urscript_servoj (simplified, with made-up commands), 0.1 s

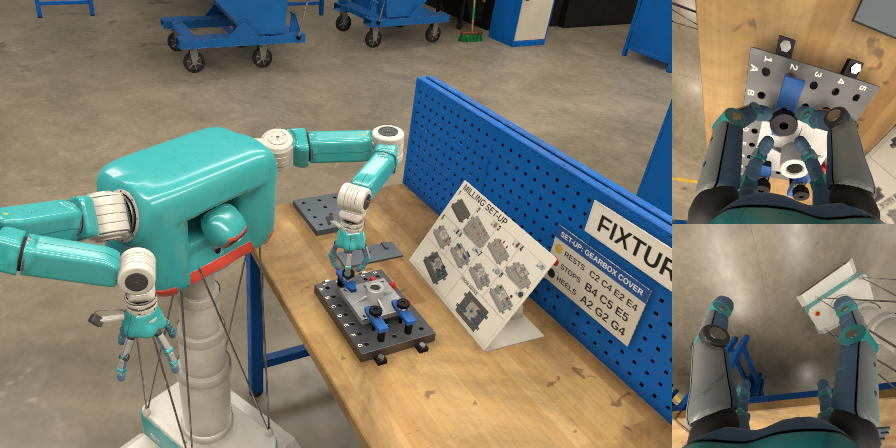R joints 124 101 -124 139 -78 73 133, 289 -360 166, -1 0 -100, -17 98 0, 126, tips 0 -73 123, 72 0 123, 0 72 123, -72 0 123. L joints 78 66 -72 127 -89 84 -159, 362 225 118, 0 0 -100, -57 82 0, 38, tips 0 26 123, 26 0 123, 0 -26 123, -26 0 123. Torso joints 447. Base. Camera 1128 -865 1079, -51 68 -53, 77 63 6
right: servoj([2.1653, 1.7695, -2.1701, 2.4330, -1.3695, 1.2736, 2.3138])
right: rq_move(0)
right: set_thumb([0.000, -0.073, 0.123])
right: set_index([0.072, 0.000, 0.123])
right: set_middle([0.000, 0.072, 0.123])
right: set_ring([-0.072, 0.000, 0.123])
left: servoj([1.3547, 1.1568, -1.2646, 2.2172, -1.5542, 1.4720, -2.7693])
left: rq_move(177)
left: set_thumb([0.000, 0.026, 0.123])
left: set_index([0.026, 0.000, 0.123])
left: set_middle([0.000, -0.026, 0.123])
left: set_ring([-0.026, 0.000, 0.123])
set_torso([0.447])
set_base([0.000, 0.000, 0.0000])

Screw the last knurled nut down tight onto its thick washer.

left: servoj([1.3567, 1.1608, -1.2608, 2.2416, -1.5504, 1.4744, -2.6960])
left: rq_move(185)
left: set_thumb([0.000, 0.022, 0.123])
left: set_index([0.022, 0.000, 0.123])
left: set_middle([0.000, -0.023, 0.123])
left: set_ring([-0.023, 0.000, 0.123])
set_base([0.000, 0.000, 0.0001])
